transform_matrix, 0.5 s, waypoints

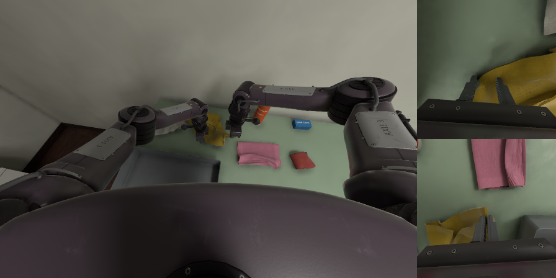R 485 -127 133, -1 0 -100, -100 4 1, 3. L 527 44 16, 0 0 -100, 100 -1 0, 38. Base. Head 0 62. Camera 121 -1 782, 47 0 -89, 0 -100 0
right matrix: -0.039 -0.999 -0.010 0.485 -0.999 0.039 0.003 -0.127 -0.003 0.010 -1.000 0.133; gripper: 0.003
left matrix: 0.006 1.000 0.003 0.527 1.000 -0.006 0.000 0.044 0.000 0.003 -1.000 0.016; gripper: 0.038
base: 0.000 0.000 0.000
head: 0.001 1.082

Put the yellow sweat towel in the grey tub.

right matrix: -0.040 -0.999 -0.010 0.485 -0.999 0.040 0.003 -0.127 -0.003 0.010 -1.000 0.133; gripper: 0.000
left matrix: 0.006 1.000 0.000 0.527 1.000 -0.006 -0.001 0.044 -0.001 0.000 -1.000 0.015; gripper: 0.000
